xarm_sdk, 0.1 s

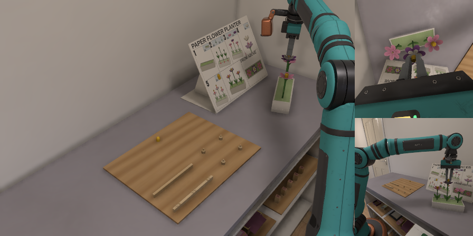R 728 -387 228, 0 1 -100, -70 71 0, 13. Camera -219 568 819, 73 -36 -58, -45 -89 -1
arm.set_servo_cartesian([728.3, -387.4, 227.6, 179.8, 0.2, -135.4])
arm.set_gripper_position(98)

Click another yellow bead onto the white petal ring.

arm.set_servo_cartesian([726.7, -386.8, 227.0, 180.2, -0.1, -135.8])
arm.set_gripper_position(0)
